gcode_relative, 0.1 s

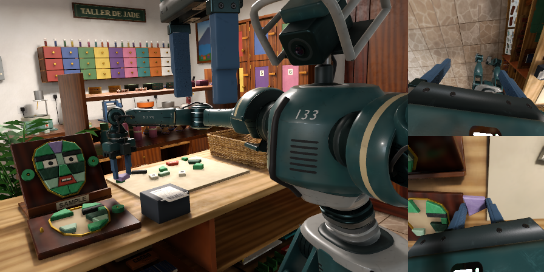R 413 -585 100, 0 0 -100, -88 -48 0, 44. L 409 253 423, 0 0 -100, 0 -100 0, 110. Base. Camera 528 572 438, -35 -92 -19, -93 36 -5

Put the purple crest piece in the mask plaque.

T1 G91 G1 X8.1 Y4.1 Z-0.1 A0.0 B-0.1 C-4.3 S34.8
